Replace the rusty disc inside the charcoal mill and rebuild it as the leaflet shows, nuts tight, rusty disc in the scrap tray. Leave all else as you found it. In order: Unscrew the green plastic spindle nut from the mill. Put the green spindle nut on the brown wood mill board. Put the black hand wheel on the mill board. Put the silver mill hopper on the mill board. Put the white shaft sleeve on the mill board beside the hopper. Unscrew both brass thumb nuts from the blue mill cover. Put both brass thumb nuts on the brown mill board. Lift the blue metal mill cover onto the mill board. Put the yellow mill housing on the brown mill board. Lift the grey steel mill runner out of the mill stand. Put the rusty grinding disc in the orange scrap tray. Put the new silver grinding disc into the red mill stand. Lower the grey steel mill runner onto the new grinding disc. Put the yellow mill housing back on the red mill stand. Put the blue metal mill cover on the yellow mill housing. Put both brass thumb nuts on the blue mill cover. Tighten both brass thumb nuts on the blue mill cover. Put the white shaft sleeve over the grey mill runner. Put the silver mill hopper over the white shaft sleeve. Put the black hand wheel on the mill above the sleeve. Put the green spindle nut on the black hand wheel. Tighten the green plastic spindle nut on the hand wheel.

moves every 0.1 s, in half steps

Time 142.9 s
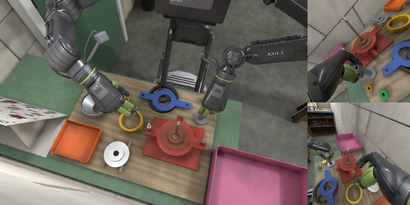C563 R480633318541588523549500413043t514518624i523577626m506575625r490540566l479539560e422608396 L546669327499600500543501590015t514469624i524439624m507439624r490457556l478458551e631599347

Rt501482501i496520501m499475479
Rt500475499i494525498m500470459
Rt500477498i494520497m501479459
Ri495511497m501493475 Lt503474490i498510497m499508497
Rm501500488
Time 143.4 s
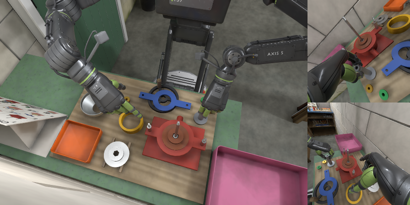C563 R480633318541588523549500413071t515489623i516605624m506543579r490540566l479539560e422608396 L546669327499600500543501590015t514469624i523439624m506439624r490457556l478458551e631599347

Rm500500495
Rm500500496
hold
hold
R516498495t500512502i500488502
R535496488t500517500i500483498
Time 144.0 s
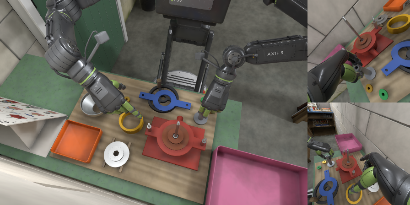C563 R481633317541588523549500413068t515490624i515603624m506544574r490540566l479539560e422608395 L546669327499600500543501590015t514469624i523439625m506439625r490457556l478458551e631599347

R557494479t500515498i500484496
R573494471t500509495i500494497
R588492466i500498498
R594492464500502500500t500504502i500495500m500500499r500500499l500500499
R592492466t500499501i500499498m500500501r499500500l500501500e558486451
